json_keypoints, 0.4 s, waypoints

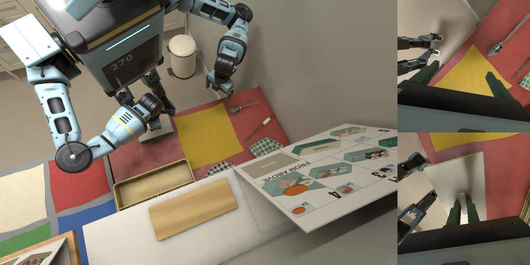R 290 -95 78, -5 -12 -99, 94 -35 -1, 15. L 376 241 134, 1 -2 -100, 99 16 0, 110. Base. Camera 666 -180 964, -22 24 -94, 66 75 4
{"right": {"points": [296.2, -80.1, 197.4, 273.2, -88.9, 78.6, 306.0, -101.2, 78.4]}, "left": {"points": [374.9, 243.2, 254.3, 439.7, 251.7, 134.5, 311.4, 231.1, 134.1]}, "base": [0.0, 0.0, 0.000]}

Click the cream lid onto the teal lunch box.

{"right": {"points": [296.2, -80.2, 191.6, 280.1, -91.5, 72.8, 299.2, -98.7, 72.6]}, "base": [-0.1, -0.1, 0.000]}
